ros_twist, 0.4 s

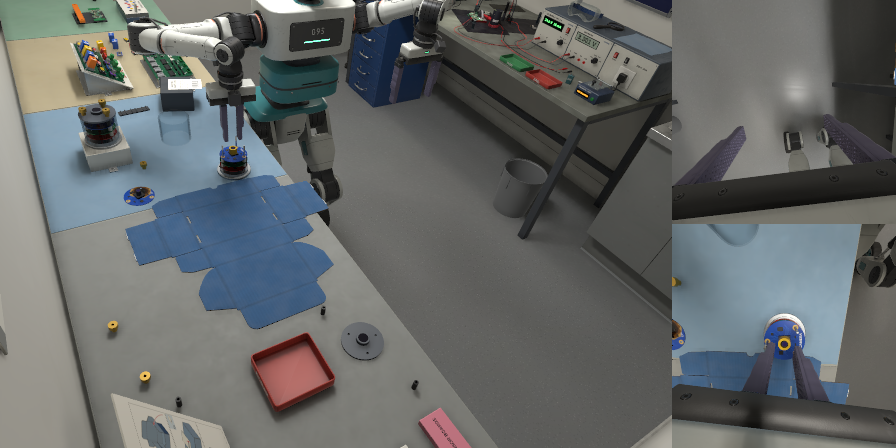R 361 -389 130, 0 0 -100, 10 99 0, 30. L 490 155 235, 0 0 -100, 0 -100 0, 128. Base. Camera 1529 -827 948, -59 44 -68, 50 86 11

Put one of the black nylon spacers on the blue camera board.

right_twist: {linear: {x: 0.000, y: 0.000, z: 0.000}, angular: {x: 0.00, y: 0.00, z: 0.00}}
right_gripper: {position: 0.030}
left_twist: {linear: {x: 0.000, y: 0.000, z: 0.000}, angular: {x: 0.00, y: 0.00, z: 0.00}}
left_gripper: {position: 0.128}
cmd_vel: {linear: {x: 0.034, y: 0.000}, angular: {z: 0.000}}
